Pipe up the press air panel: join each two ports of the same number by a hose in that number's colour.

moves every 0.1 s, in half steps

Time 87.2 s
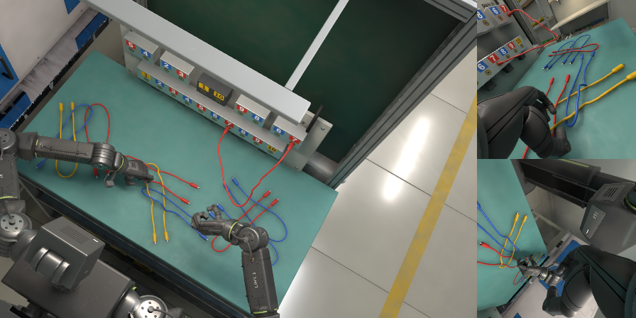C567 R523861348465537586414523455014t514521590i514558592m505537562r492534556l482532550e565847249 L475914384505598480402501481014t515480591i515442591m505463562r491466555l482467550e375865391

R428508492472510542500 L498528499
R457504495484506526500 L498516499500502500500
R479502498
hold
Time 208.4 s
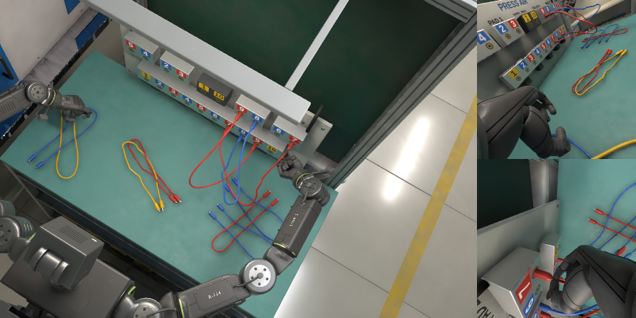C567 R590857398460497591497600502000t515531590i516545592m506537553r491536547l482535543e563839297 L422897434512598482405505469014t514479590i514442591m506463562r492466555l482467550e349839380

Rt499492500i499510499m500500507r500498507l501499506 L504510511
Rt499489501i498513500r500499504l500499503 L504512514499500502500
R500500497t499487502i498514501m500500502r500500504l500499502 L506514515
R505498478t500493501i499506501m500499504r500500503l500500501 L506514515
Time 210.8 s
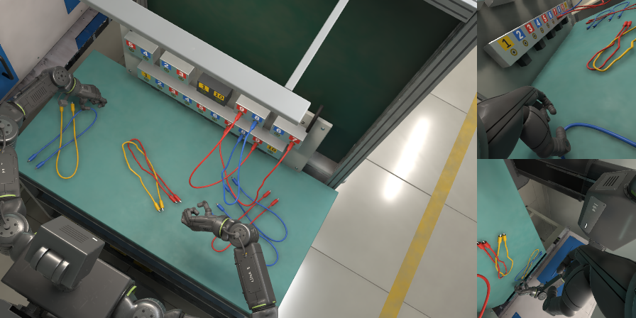C567 R516861351465537586412518456014t514521591i514558592m506536563r492534556l482534549e565839252 L430917455506598479404500473014t514479590i514442591m506463562r492466555l482467550e378851395

R422508497468508541500 L500506506
R453506497482504524500
L500500500
hold
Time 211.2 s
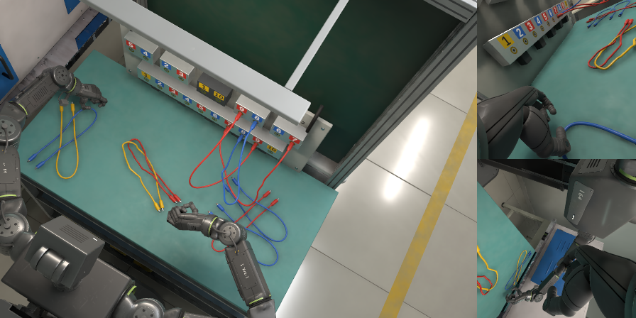C567 R508862351462541583409500458014t514521591i514558592m506536563r492534556l482534549e566840255 L430918456506598480404500473014t514479590i514442591m506463562r492466555l482467550e379852395

hold
R500498497500500500500
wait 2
L504518485
L509538476
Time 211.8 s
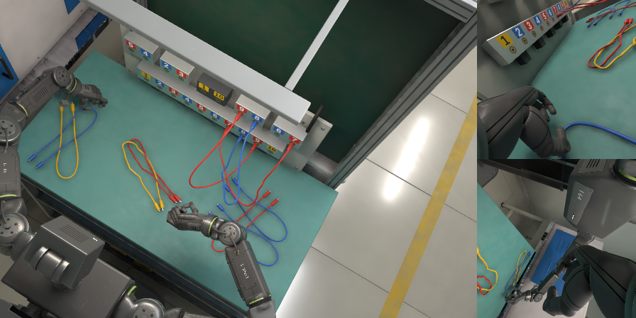C567 R508862351461541583409500458014t514521591i514558592m506536563r492534556l482534549e566840255 L431919455505598480404500473014t514479590i514442591m506463562r492466555l482467550e379852395

L511552475
L506546484
L502530491
L500514494
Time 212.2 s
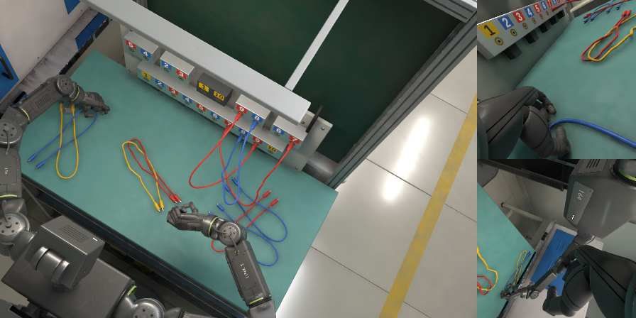C567 R508862351461541583409500458014t514521591i514558592m506536563r492534556l482534549e566840255 L432927453506598480404500473014t514479590i514442591m506463562r492466555l482467550e379856395

hold
Lt500500501
Li500500501
Lt500498501i500502501
Lt500496501i500504501
Li500504500
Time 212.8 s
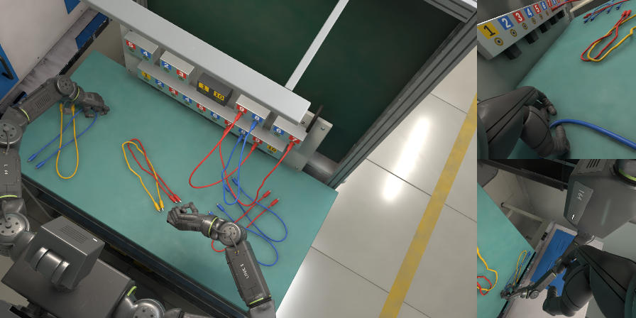C567 R508862351461541583409500458014t514521591i514558592m506536563r492534556l482534549e566840255 L432926453506598480404500473010t514477590i514445591m506463562r492466555l482467550e379856395

Lt500496500i500505500
Li500505500
hold
Lt500498501i501504501
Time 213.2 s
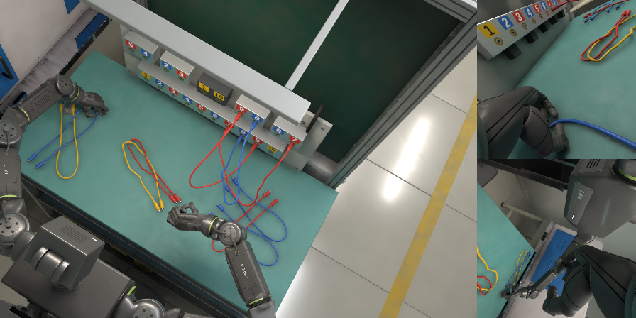C567 R508862351461541583409500458014t514521591i514558592m506536563r492534556l482534549e566840255 L432927453506598480404500473005t515474590i515450591m506463562r492466555l482467550e379856395

Lt500498501i501504501
Lt500498501i501504501
Lt500497500i500505500
Lt500497501i500505500
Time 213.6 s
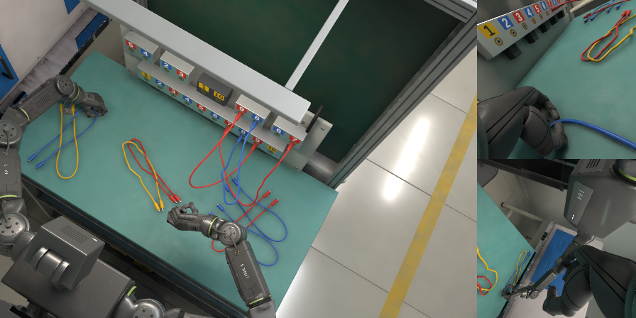C567 R508862351461541583409500458014t514521591i514558592m506536563r492534556l482534549e566840255 L432927453506598480404500473000t515471590i516455592m506463562r492466555l482467550e379856395

Lt500496500i500504499
Li501504499
Lt500496500i501505499
Lt500495498i501505497r500500499
Lt501489494i502511493m500500497r500500497l500500498
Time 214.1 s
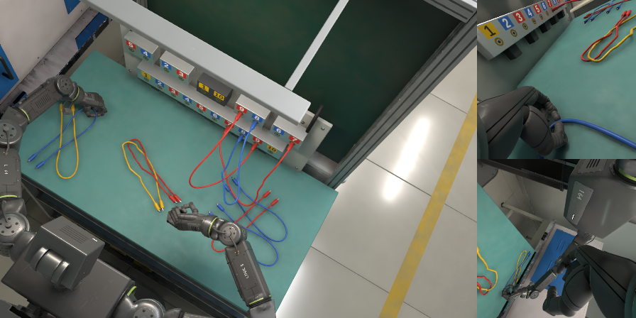C567 R508862351461541583409500458014t514521591i514558592m506536563r492534556l482534549e566840255 L432926453506598480404500473000t515471591i516456592m506463562r492466555l482467550e379856395

Lt501484491i503515489
Ll501500498
Lm500500497r500500498l501499498
Lr500500498
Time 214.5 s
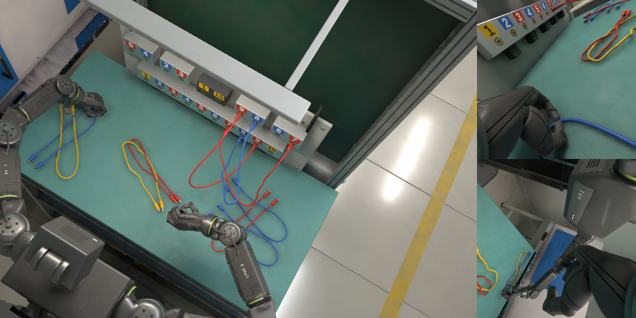C567 R508862351461541583409500458014t514521591i514558592m506536563r492534556l482534549e566840255 L432927453506598480404500473000t515470590i516457592m506463558r492466552l483467547e379856395

Lm500500497r500500498l500500498
Lm500500497r500500498l500500498
Lr500500498
Lm500500498r500500498l500500498
L500500497m500500498r500499498l500499498
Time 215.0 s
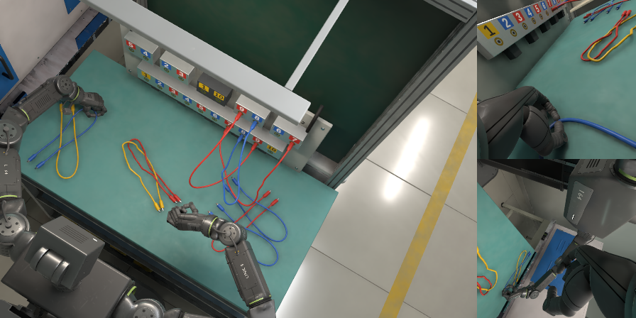C567 R508862351461541583409500458014t514521591i514558592m506536563r492534556l482534549e566840255 L432927453506598480404500473000t515470590i516457592m506463554r492466549l482467544e379856395

L500484497m500499498
L501462496
L504430483501502496500r500499499l500499499
L508408465502504491500t501488494i503511493
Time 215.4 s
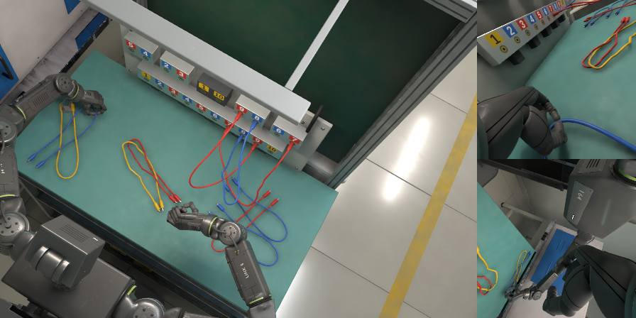C567 R508862351461541583409500458014t514521591i514558592m506536563r492534556l482534549e566840255 L432920451506598480404501473000t515470591i516457592m506462553r492465548l482465543e376853394

L513388448503506487500t500492496i501508495
L516380438502508486500t500491495i502509494r499499499
L520374433500510484500t501489494i502511493e437450473
L521372431501510483500t500487493i500512492
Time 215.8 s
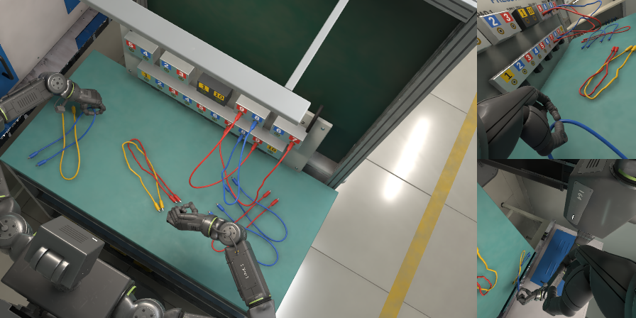C567 R508862351461541583409500458014t514521591i514558592m506536563r492534556l482534549e566840255 L435899441513597481403509478000t515470591i516457592m506462553r491464547l482465542e363845390

L521370431501510483500t501486492i502513490
L521370429501510483500t501484491i503515489
L525374427500512482500
L531376426501512480500
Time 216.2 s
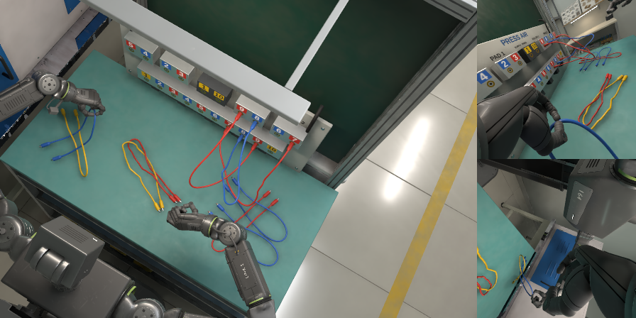C567 R508862351461541583409500458014t514521591i514558592m506536563r492534556l482534549e566840255 L439878430522596482403519483000t515470591i516457592m506462553r491464547l482465542e355839385

L540382424502514479500e482476485
L551388420501514477500
L564400418502516476500
L574408416502516473500
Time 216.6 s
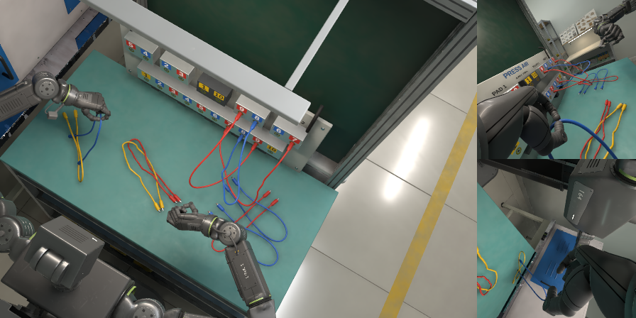C567 R508862351461541583409500458014t514521591i514558592m506536563r492534556l482534549e566840255 L449859416533593482406532492000t515470591i516457592m506462553r491464547l482465542e352836382

L581418416503518471500
L585422415505518470500
L588426414505518470500e530486520
L588426414503518469500e536482522
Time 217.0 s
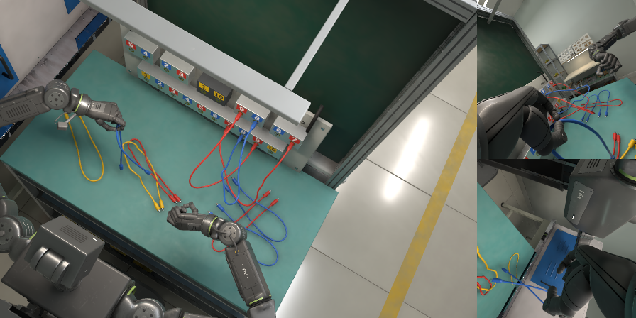C567 R508862351461541583409500458014t514521591i514558592m506536563r492534556l482534549e566840255 L464846402546586480412548503000t515470591i516457592m506462553r491464547l482465542e356834385

L589426416503518469500
L589426416503518469500
L589428416505518470500
L588430417505516470500
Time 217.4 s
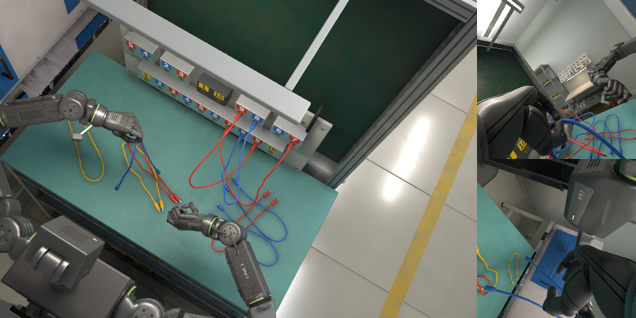C567 R508862351462541583409500458014t514521591i514558592m506536563r492534556l482534549e566839255 L480833388558578476423562513000t515470591i516457592m506462553r491464547l482465542e365831390

L580434424505516473500
L569442433503514474500
L554454449501510480500
L538468461500508484500
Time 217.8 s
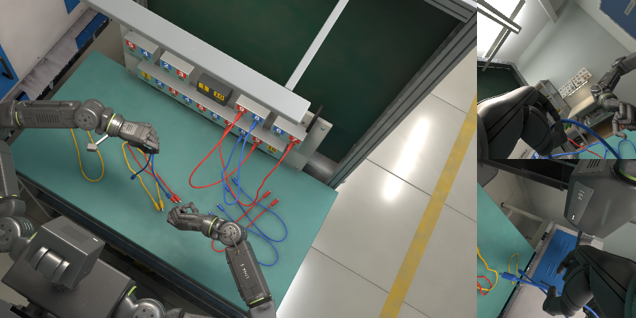C567 R508862351461541583409500458014t514521591i514558592m506536563r492534556l482534549e566839255 L492823377566570473433571520000t515470591i516457592m506462553r491464547l482465542e376829394

L521480478
L507490488501502496500
hold
L497498497
